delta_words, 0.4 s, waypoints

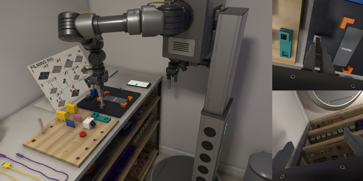R 234 677 1334, 0 100 0, -51 0 -86, 110. L -205 589 1059, 0 100 -3, 42 2 91, 11. Base. Camera 703, -1 48 88, 100 2 0

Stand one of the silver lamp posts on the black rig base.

R right 0 L right 2 down 8 near 3 tipaway 2 tipleft 1 close 11 B500500500
